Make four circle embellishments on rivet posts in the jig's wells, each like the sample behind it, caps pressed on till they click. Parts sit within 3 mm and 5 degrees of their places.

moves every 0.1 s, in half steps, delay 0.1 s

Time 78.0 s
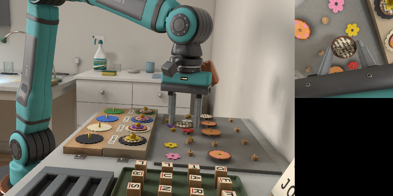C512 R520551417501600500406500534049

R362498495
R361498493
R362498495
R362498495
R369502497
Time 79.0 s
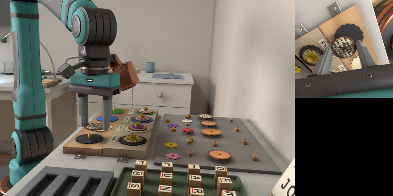C512 R469554415501600500406500534049

hold
R498498501
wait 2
R499500503
R499504503
R499510503
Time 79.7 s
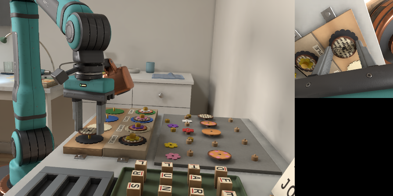C512 R466556415500600500406500535049

R499512503
R499510503
hold
hold
hold
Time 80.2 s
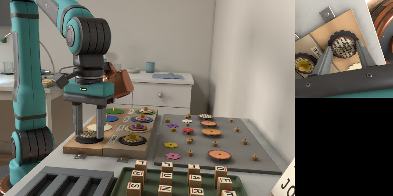C512 R466559415500600500406500535049

R498502501
R498508501
hold
R501504502500500500510
R501500502500500500507
R499498503
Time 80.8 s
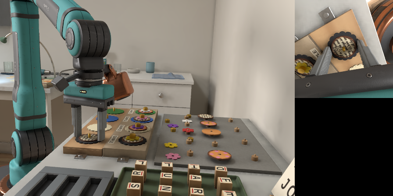C512 R466560415500600500406500535059

hold
hold
hold
hold
R501476502
R504456500
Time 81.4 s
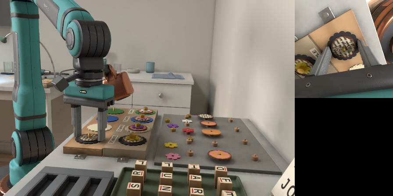C512 R466560415500600500406500535056

R525446497
R550454491500500500504
R583468482
R607480476
R621488475
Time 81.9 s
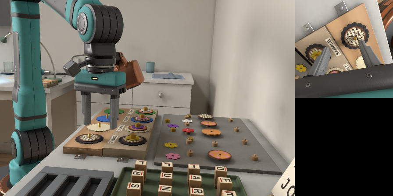C512 R475552413500600500406500535060

R630494474
R632498475
R634498474499500498500
R634498474
R633498472
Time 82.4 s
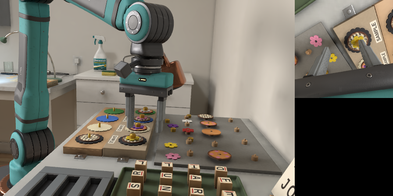C512 R502551406499600500406499535060

R634498474
R632500475
R626506475
R614514478
R592530482
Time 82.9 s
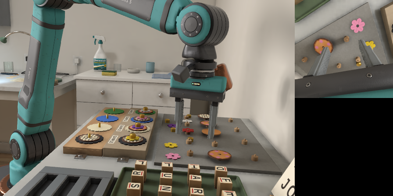C512 R530552400500600500406499535060

R566540488
R538534493
hold
R504502500
hold
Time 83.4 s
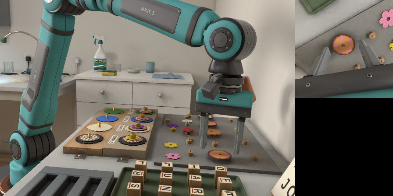C512 R541558398500600500406500535060

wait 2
R499508503
R499518503
R499520503
R499514503
R499506503
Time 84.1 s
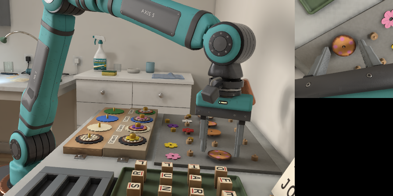C512 R541560398500600500406500535060

hold
hold
R498498501500500500486
hold
hold
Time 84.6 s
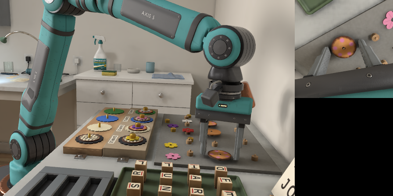C512 R541561398500600500406500535054

hold
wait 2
R499478503
R495458504
R476442516
R449440529
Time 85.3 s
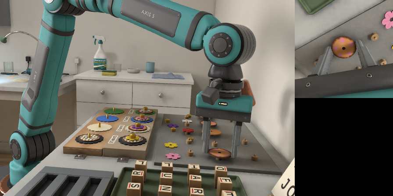C512 R541559398500600500406500535049

R417452546
R392470559
R378484567
R371494570
R369496570
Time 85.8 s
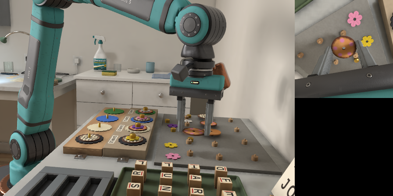C512 R525551407500600500406500535049

R367498571
R367498571
R368498573
R368498573
R369498570
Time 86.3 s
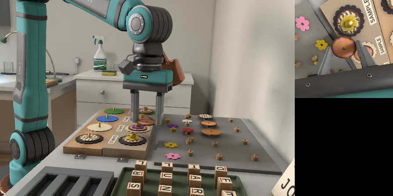C512 R498551421501600500406500535049

R374504568
R387512561
R408524550
R433530536
R461526522
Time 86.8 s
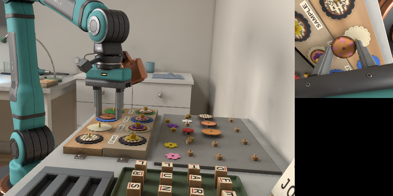C512 R473553435501600500406500535049

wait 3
R498496501
hold
hold
R498502501
R498506501
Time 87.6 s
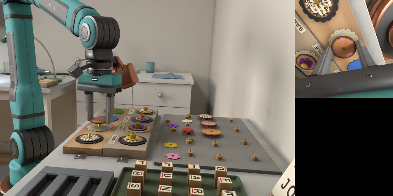C512 R469556437500600500406500535049

R498510501
R498512501
hold
hold
hold
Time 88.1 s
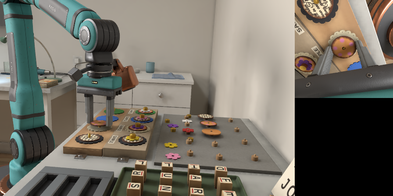C512 R468558437500600500406500535049

hold
R498504501
R498508501
R498510501
R499504503500500500510
R499500503500500500507
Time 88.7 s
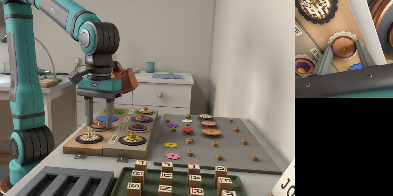C512 R468560437500600500406500535049

hold
hold
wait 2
R500476500
R503456501
R522446513
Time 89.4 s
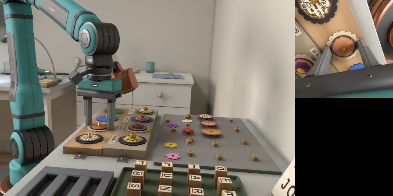C512 R468560437500600501406500535056

R545454527500500500504
R577468542
R597480554
R613490560
R621496563
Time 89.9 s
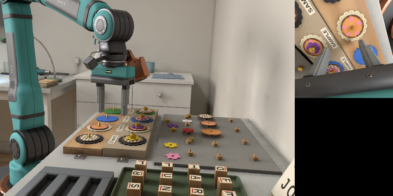C512 R479551443500600500406500535060

R623498565499500498500
R624498566
R624498566
R624498566
R624500566
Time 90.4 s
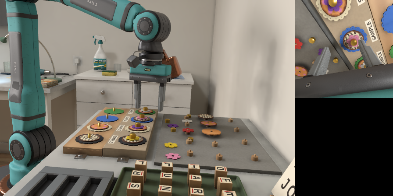C512 R502551454499600500406500535060

R624498566
R624498566
R623500565
R617508561
R607516556
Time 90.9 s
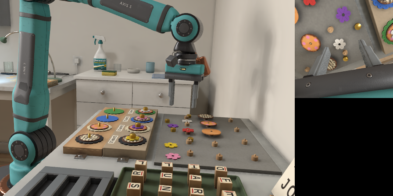C512 R530551469499600500406500535060

R585532545
R563540533
R536534520
hold
hold
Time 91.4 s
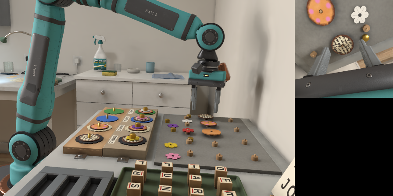C512 R548557477499600500406500535060

hold
hold
R499510498
R497518499
R497522499
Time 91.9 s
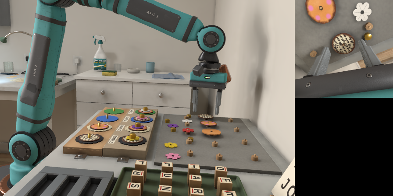C512 R548558478500600500406500535060

R498514501
R498506501
hold
R498500501500500500486
hold
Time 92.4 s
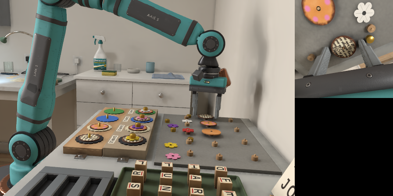C512 R548561478500600500406500535060

hold
hold
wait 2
R499478498
R495460498
R474442493
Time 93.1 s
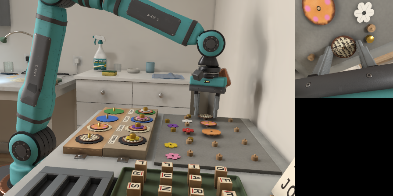C512 R548561478500600500406500535049

R444440488
R410454480
R386470473
R369486469
R362494467
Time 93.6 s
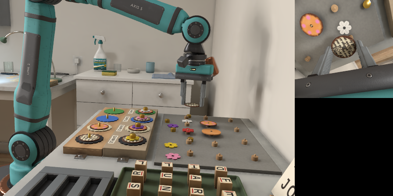C512 R534551474500600500406500535049

R359498466
R359498466
R359498466
R359498466
R358498469
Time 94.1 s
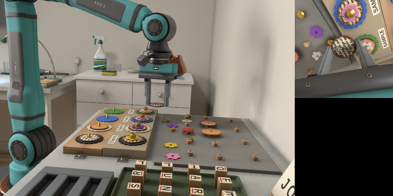C512 R505551467501600500406500535049

R360500468
R367504470
R378512471
R403522479
R429530484
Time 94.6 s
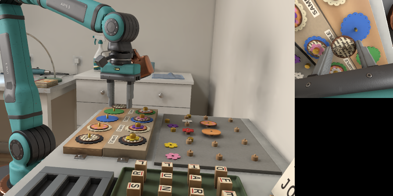C512 R478552461501600500406500535049

R458524491
hold
R493502499
hold
hold
R498502501
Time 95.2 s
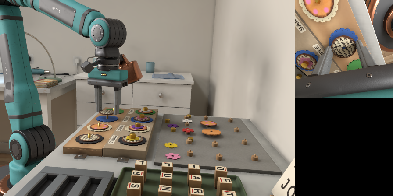C512 R471556460500600500406500535049

R498506501
R498510501
R498512501
R498510501
hold
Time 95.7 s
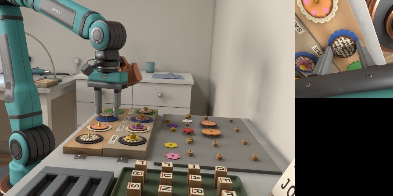C512 R470558460500600500406500535049

R500500500
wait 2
R498504501
R498508501
R498510501
R498504501500500500510
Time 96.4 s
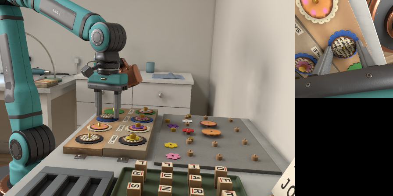C512 R471559460500600500406500535049

R498500501500500500507
hold
hold
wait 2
R498476501
R503458501
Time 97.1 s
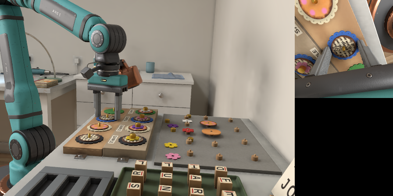C512 R471560460500600500406500535056

R524448501
R551454499500500500504
R585468498
R610480499
R625490499
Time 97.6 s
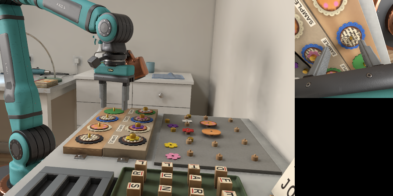C512 R477552459500600500406500535060

R632494501
R634496500
R636498499
R636498499
R636498499
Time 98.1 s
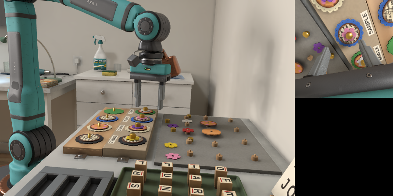C512 R504551459499600500406499535060

R636498499
R633500498
R627508498
R616516499
R592530499
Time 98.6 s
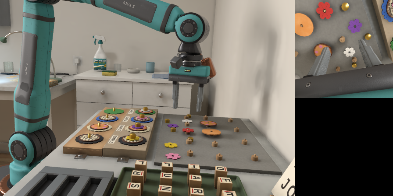C512 R533551458499600500406499535060

R568540498
R539534500
hold
R503504501
hold
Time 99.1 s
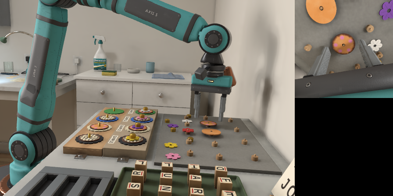C512 R547558458499600500406499535060

hold
hold
R498508501
R498518501
R498520501
R500514500
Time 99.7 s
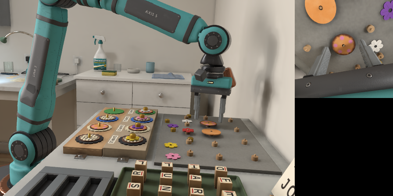C512 R547559458500600500406500535060

R498506501
hold
hold
R497498499500500500486
hold
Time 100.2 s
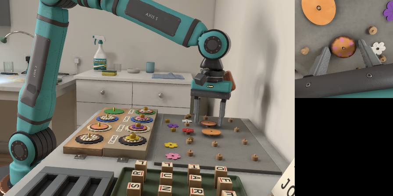C512 R547561458500600500406500535060

hold
hold
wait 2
R498478501
R494460502
R475442508
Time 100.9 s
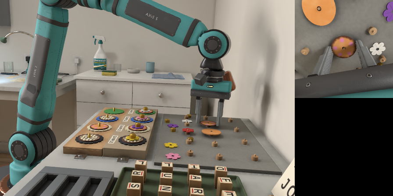C512 R547561457500600500406500535049

R448440517
R414454528
R391470535
R376486539
R368494542
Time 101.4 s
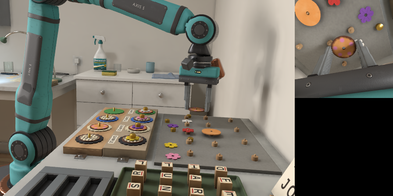C512 R535551461500600500406500535049

R366498543
R365498544
R365498544500502500500
R365498544
R365498544
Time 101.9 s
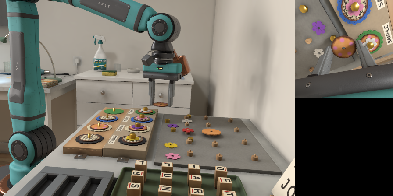C512 R508551470500600500406500535049

R368500542
R374504540
R385512536
R406522529
R431530521
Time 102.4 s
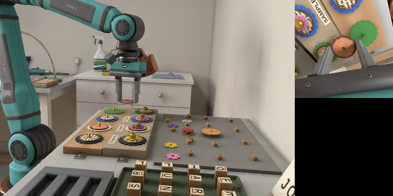C512 R482552479501600500406501535049

R460526512
R481514506
hold
hold
hold
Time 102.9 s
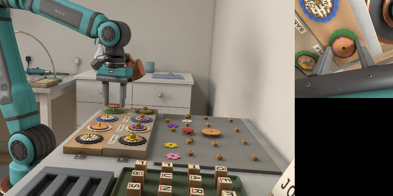C512 R473556482500600500407500536049

R498500501
R498506501
R498510501
R500512500
R500508500
R498504501
hold
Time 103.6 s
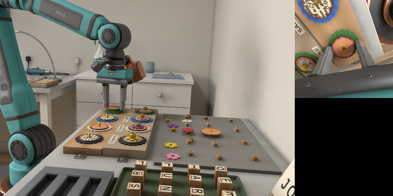C512 R473558482500600500407500536049

hold
hold
hold
R498504501
R498510501
hold
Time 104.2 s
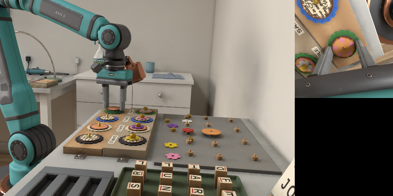C512 R473559482500600500407500536049

R498506501500500500510
R498500501500500500507
hold
hold
hold
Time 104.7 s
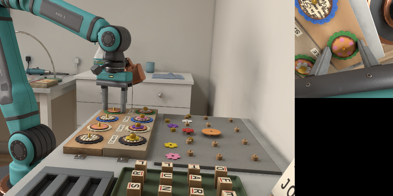C512 R473560482500600500407500536056

hold
R500476500
R501456497
R513446480500498500500
R528454456500496500480
R548470427500494500500
R562480404500492500500
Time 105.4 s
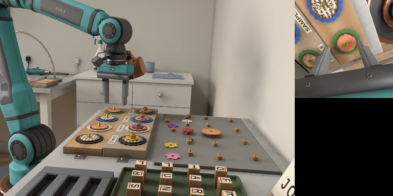C512 R475553479500600500406500535048

R572490389500492500500
R576494383500492500500
R575498381500492500500
R575498381497490499500
R575498381497490499500
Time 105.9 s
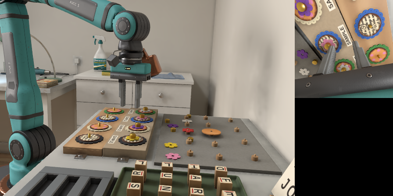C512 R489551457500600501404500529036

R578498382497490499500
R577498381498492501500
R578500382500492500500
R572508389500492500500
R565516400499492498500
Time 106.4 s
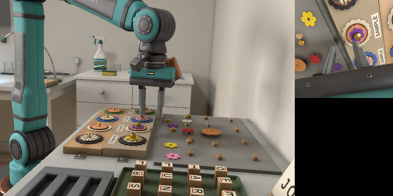C512 R505551432500600501403499523036

R552532421497492499500
R539540441
R523534465
hold
hold
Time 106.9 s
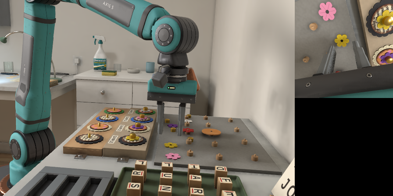C512 R515556416500600501402500518036

hold
hold
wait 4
R500512504
R500524504500498500500
R500530504
